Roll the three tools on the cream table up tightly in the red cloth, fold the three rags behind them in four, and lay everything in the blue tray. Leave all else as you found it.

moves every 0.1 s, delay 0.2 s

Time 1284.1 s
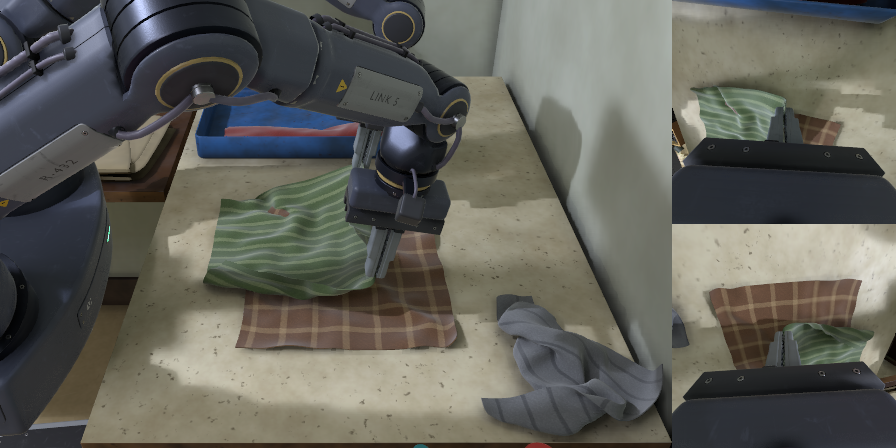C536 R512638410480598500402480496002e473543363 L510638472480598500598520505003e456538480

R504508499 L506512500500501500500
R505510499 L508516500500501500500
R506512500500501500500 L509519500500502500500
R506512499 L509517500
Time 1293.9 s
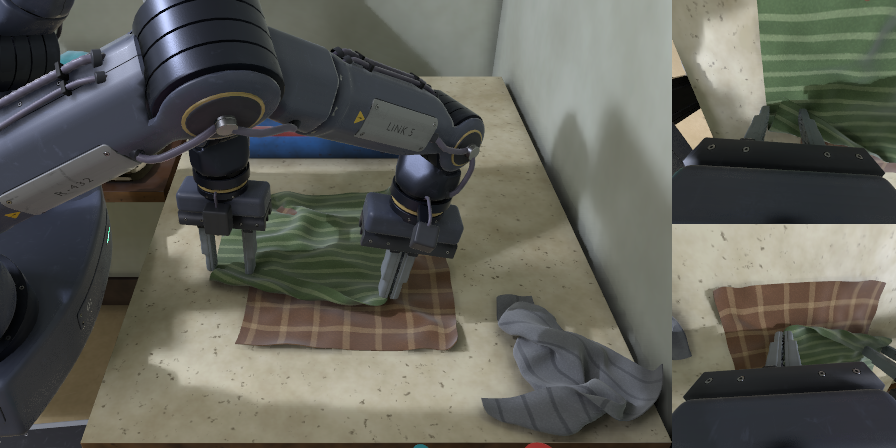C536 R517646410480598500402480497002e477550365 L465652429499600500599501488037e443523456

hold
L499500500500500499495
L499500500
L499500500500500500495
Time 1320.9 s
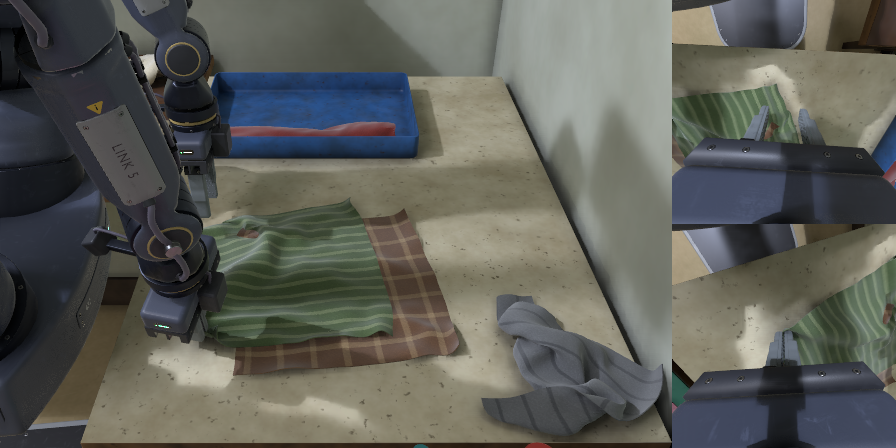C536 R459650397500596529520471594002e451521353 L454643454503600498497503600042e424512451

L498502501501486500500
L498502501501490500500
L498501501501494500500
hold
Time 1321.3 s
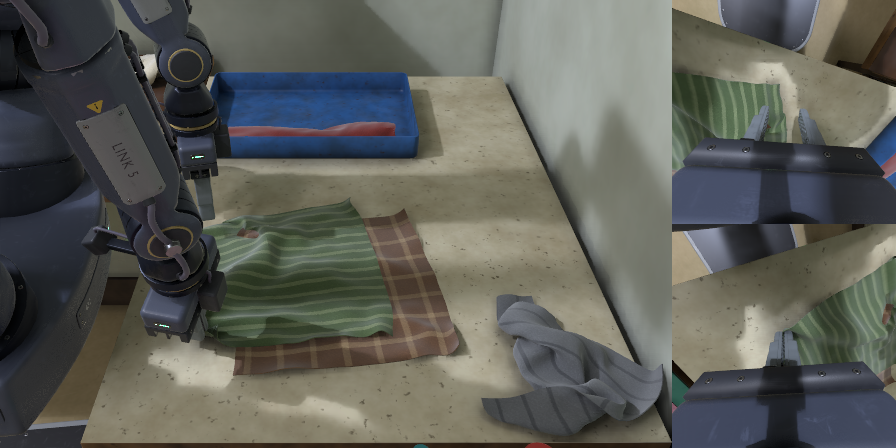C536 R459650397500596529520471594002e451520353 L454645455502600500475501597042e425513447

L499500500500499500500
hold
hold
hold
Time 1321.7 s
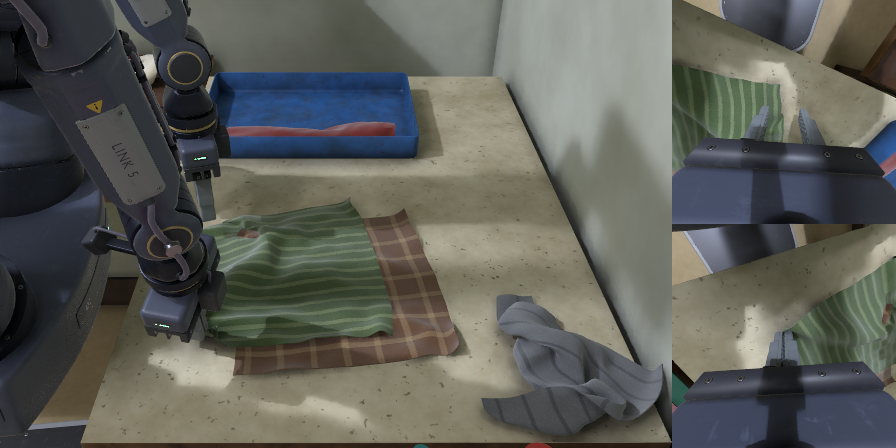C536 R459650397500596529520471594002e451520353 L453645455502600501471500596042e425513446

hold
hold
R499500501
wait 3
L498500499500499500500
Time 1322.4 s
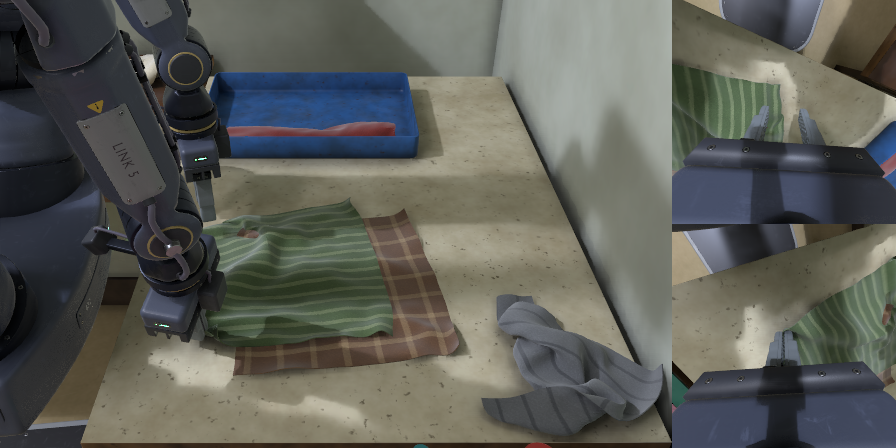C536 R459650397500596529520471594002e451521354 L453645455502600501471500596042e425513446

L498500497
L497502493500498501500
R499499500 L496503490500496501500
L495505489499496501500
L495506490499496500500
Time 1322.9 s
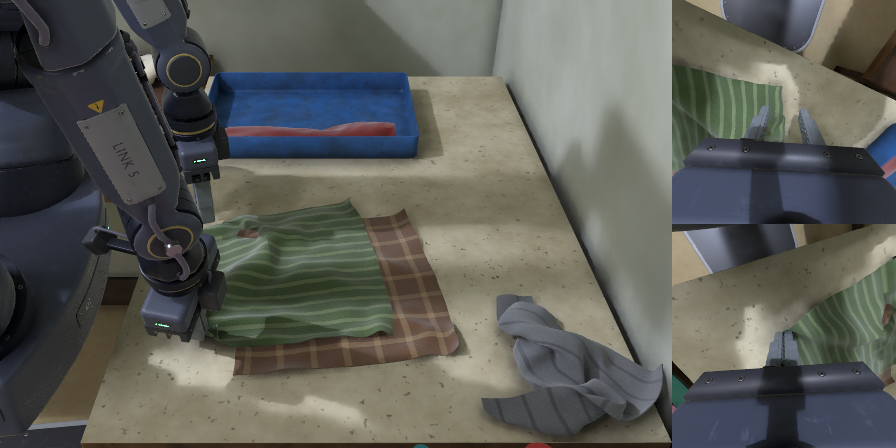C536 R459650397500596529520471594002e451521354 L453646453501600501469500595042e425514444

L496508492
L497509494500498501500
L498508497
L499508499
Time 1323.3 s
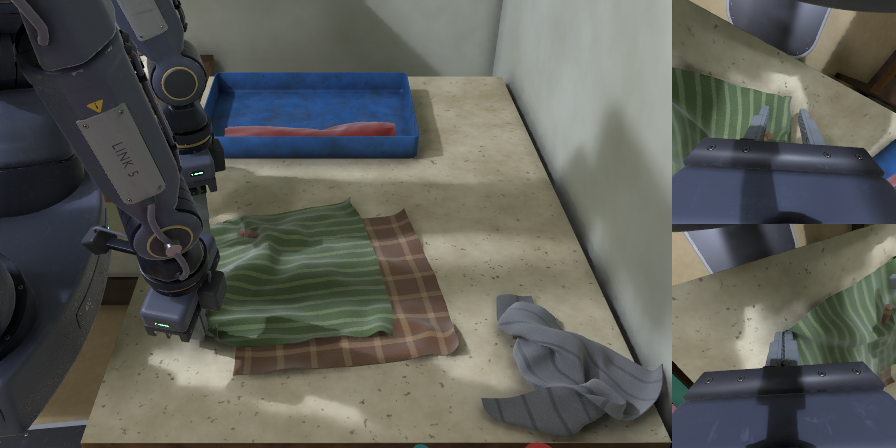C536 R459650397500596529520471594002e451520354 L451649449501600500464500593042e428516442

L500506500
hold
L499501500
L499500500
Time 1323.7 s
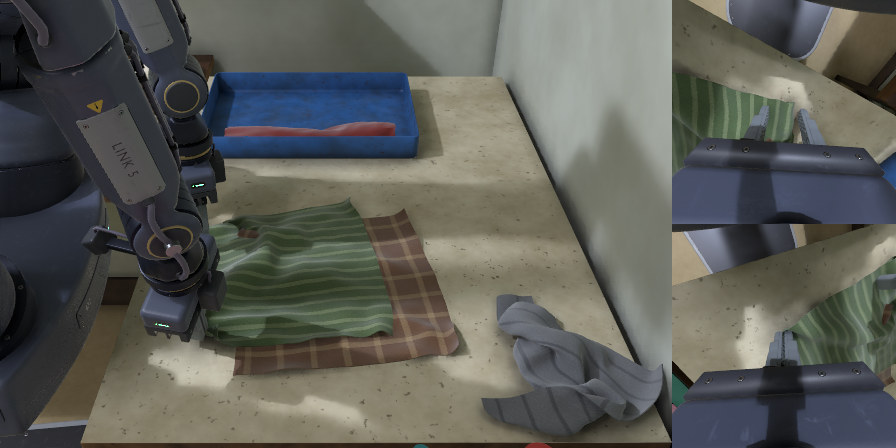C536 R459650397500596529520471594002e451520354 L451652448500600500464500593042e431518442

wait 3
L499501500
L499502500
L499502500
L500502500
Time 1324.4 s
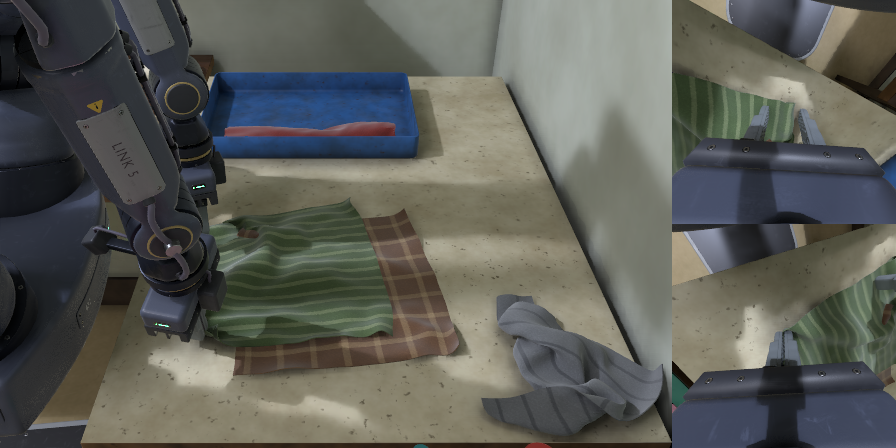C536 R459650397500596529520471594002e451520354 L451652448500600500464500593042e432518442

L500502500
L499502501
L499503501
hold
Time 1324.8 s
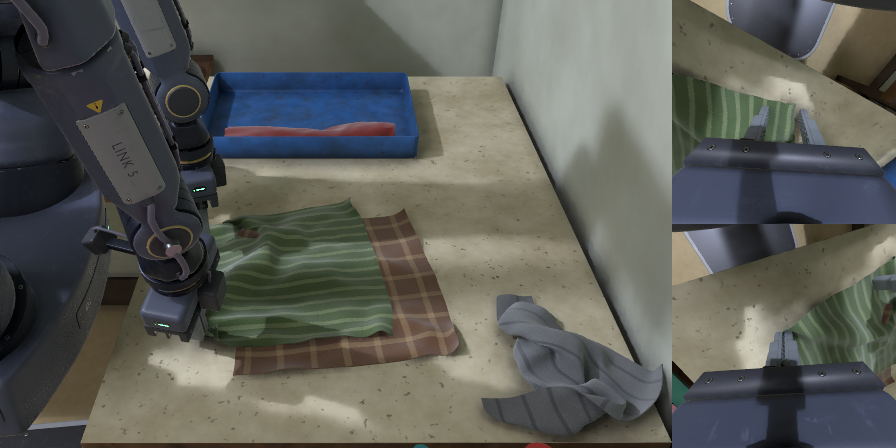C536 R459650397500596529520471594002e451520354 L451653448500600500464500593042e433519443

hold
L499502500501500500493
hold
L499502501
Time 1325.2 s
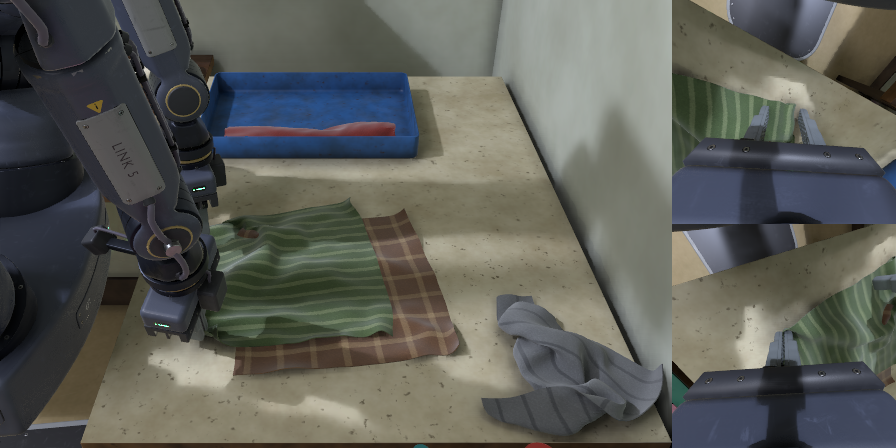C536 R459650397500596529520471594002e451521354 L451653448500600499464501593042e433519443

hold
L499502501501500500494
hold
hold
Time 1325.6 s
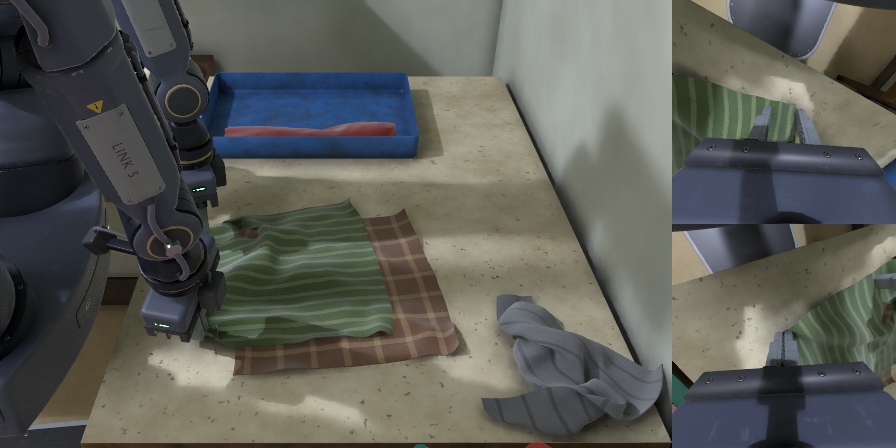C536 R459650397500596529520471594002e451521354 L451653448500600499464500593030e433519443

hold
L499501501
hold
L498502501
L498502501500500500500
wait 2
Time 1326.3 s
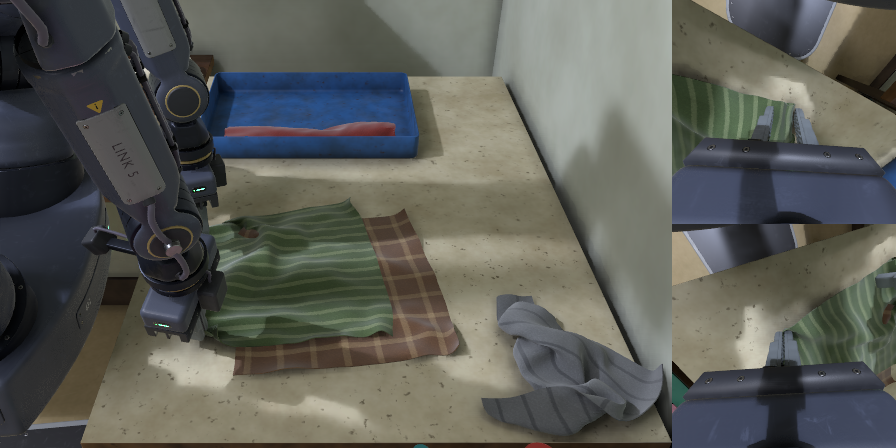C536 R459650397500596529520471594002e451520354 L451653448500600500464500593030e433519443

L499502501501500500493
hold
hold
L499501501500500500504
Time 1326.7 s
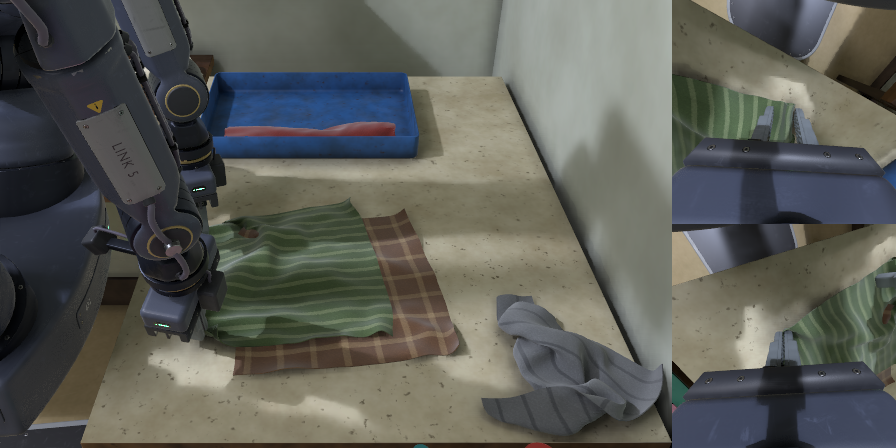C536 R459650397500596529520471594002e451520354 L451653448500600500464501593030e433519443

L498502501500500500493
hold
hold
L499501501501500500504
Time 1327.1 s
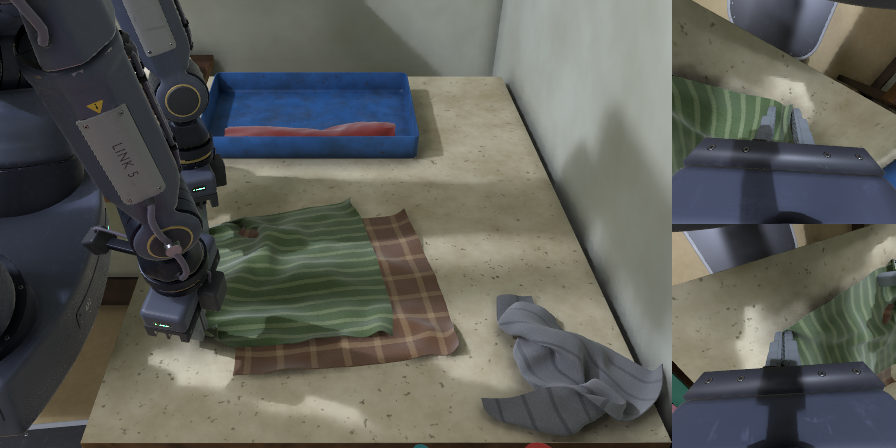C536 R459650397500596529520471594002e451520354 L451653448500600499464501593024e433518444

L499502501501500500494
hold
L499502501501500500494
hold
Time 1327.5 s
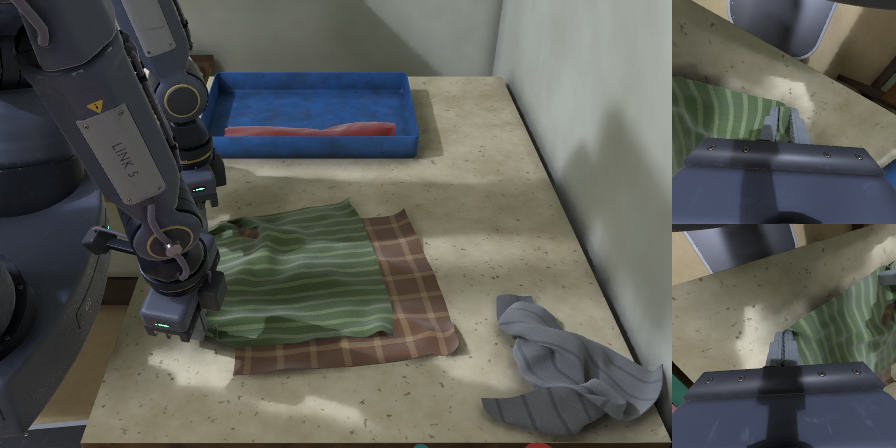C536 R459650397500596529520471594002e451520354 L451653448501600499464501593016e433518443

L498501502500500501495
hold
L499502501
L499502501501500500500
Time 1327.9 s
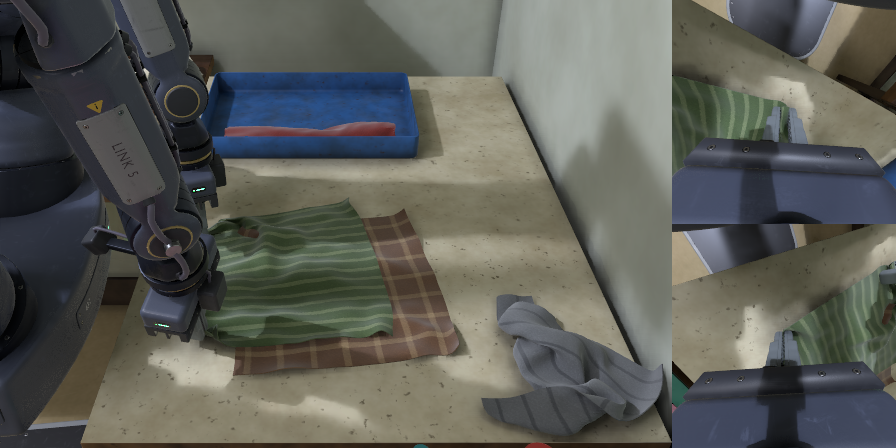C536 R459650397500596530520471594002e451521354 L451653448500600499464501593011e433518443

L499502501501500500496
L499502501501500500504
hold
hold
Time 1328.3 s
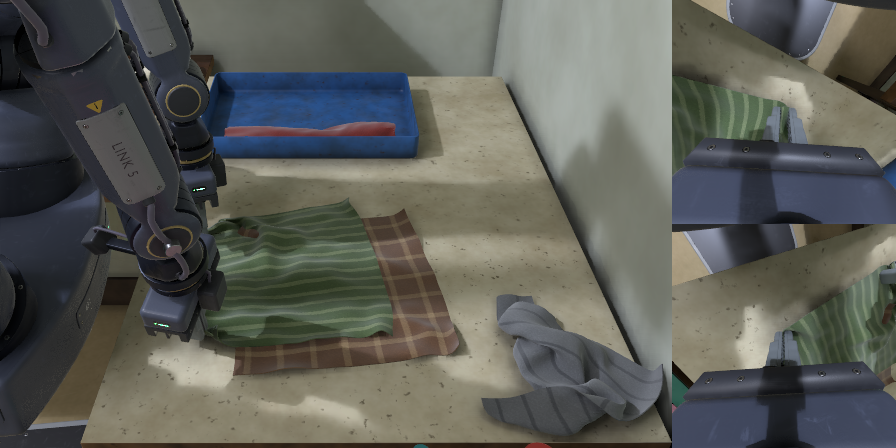C536 R459650397500596530520471594002e451520354 L451653448500600500464500593011e433519443

hold
L499501501
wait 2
L499501501500500500514
L498500501500500499513
hold
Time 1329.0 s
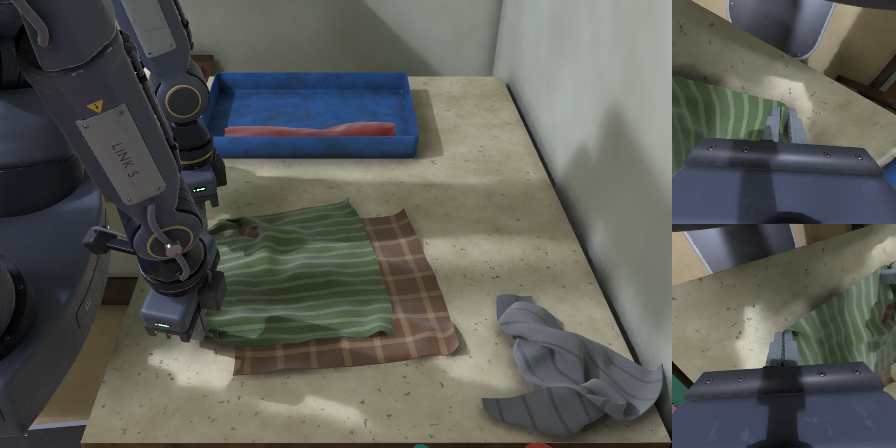C536 R459650397500596530520471594002e451520354 L451653448500600500464500593018e433519443

L499499500
L500499499
L500499497
L500498496
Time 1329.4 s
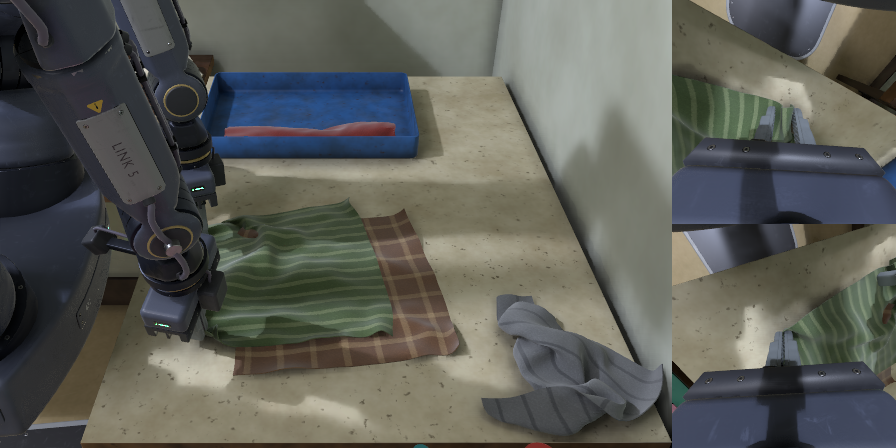C536 R459650397500596529520471594002e451520354 L451653448501600500464500593024e432518443

L501497496
L501495497
L500492498
L500490498
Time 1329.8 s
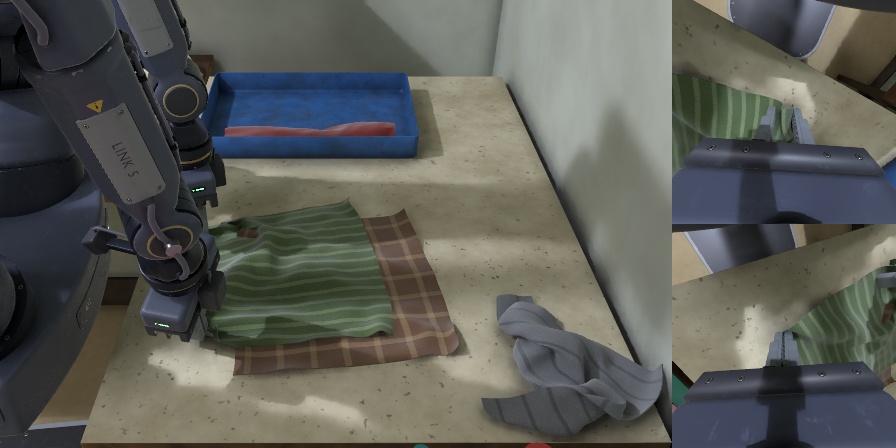C536 R459650397500596529520471594002e451520354 L452652447500600500464500593024e430518441

L500490498
L500490498
L500491499
L499494500
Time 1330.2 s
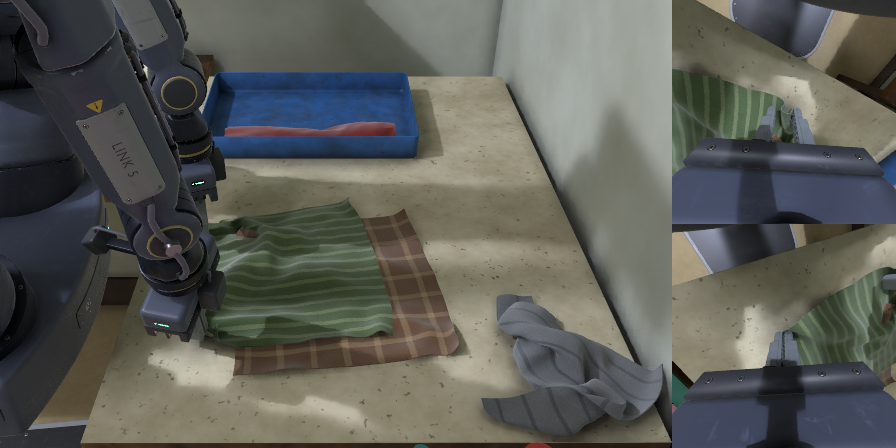C536 R459650397500596529520471594002e451520354 L452648446501600500464500593024e425516440

hold
hold
L499500500
hold
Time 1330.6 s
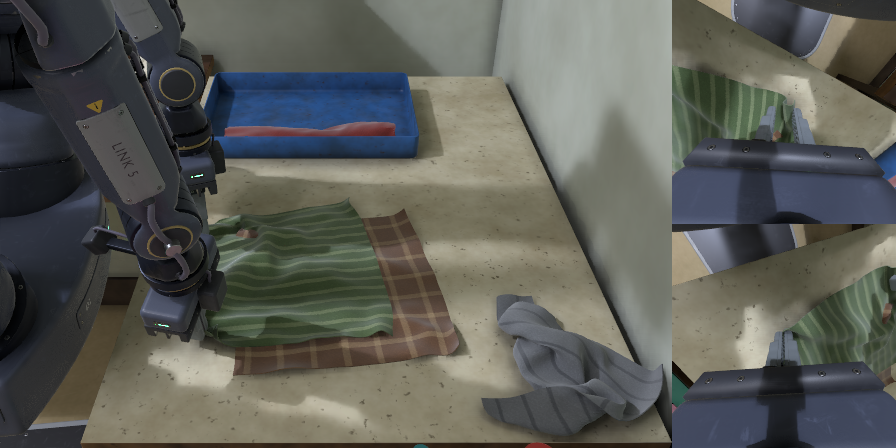C536 R459650397500596529520471594002e451520354 L452646446501600500464500593024e423515439

hold
R499500500500500499524
hold
hold
L500499500
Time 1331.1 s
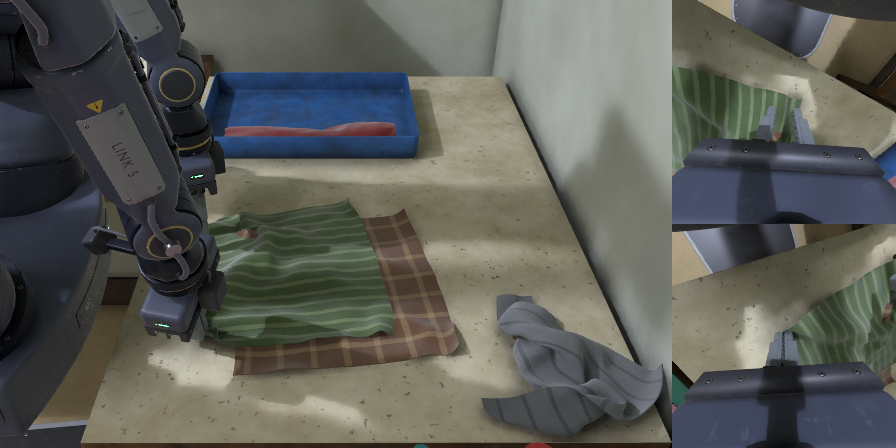C536 R459650397500596530520471594002e451520354 L452646445501600500464500593024e423515439

hold
hold
hold
R500500500 L499499500
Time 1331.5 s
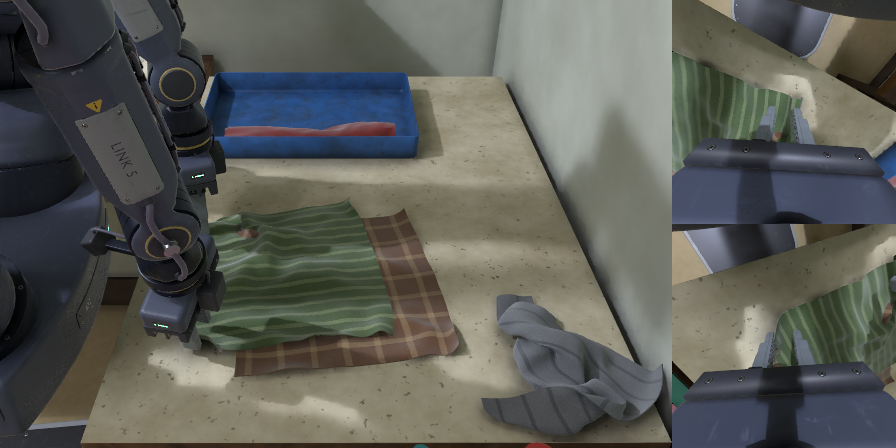C536 R459650397500596529520471594026e451520354 L452646445501600500464500593024e423515439

R500500499 L499498500500500501500
R500500497 L499497500
R500500495500499500500 L500495500
R500499493500498499500 L500493500
R501498490499498499500 L500492500
